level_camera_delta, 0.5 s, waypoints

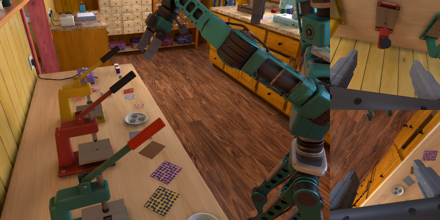R 309 168 902, 0 100 0, -39 0 -92, 94. L -73 263 853, -55 82 -18, 31 0 -95, 90. Camera 1543, -1 50 86, 100 1 0

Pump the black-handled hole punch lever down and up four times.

done
